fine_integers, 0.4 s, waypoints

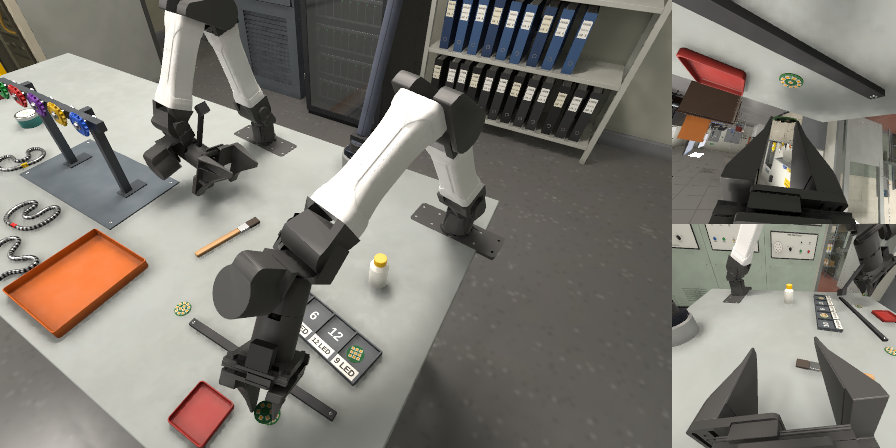R 283 -128 107, -3 98 -21, 97 9 24, 75. L 598 251 57, 70 22 -68, -35 94 -6, 29. Camera 686 440 594, -56 -43 -71, -61 80 0
28300,-12795,10691,-11833,-15827,-12437,7500,59819,25100,5710,-4393,22852,1143,2898

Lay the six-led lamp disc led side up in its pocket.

28287,-12782,10687,-11829,-15829,-12433,7500,46901,20126,5256,402,23169,-510,2760
